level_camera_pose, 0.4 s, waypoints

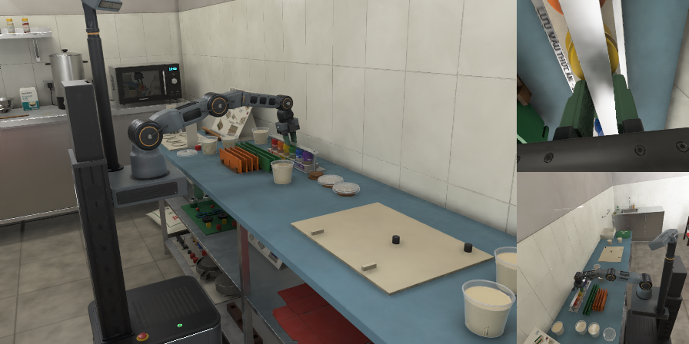R 131 491 2044, 17 98 8, 89 -19 42, 24. Base. Camera 1390, -1 30 95, 100 4 0
R533623761517598508589481542024 B500500500

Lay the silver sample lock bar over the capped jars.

R533623761517598508589481542036
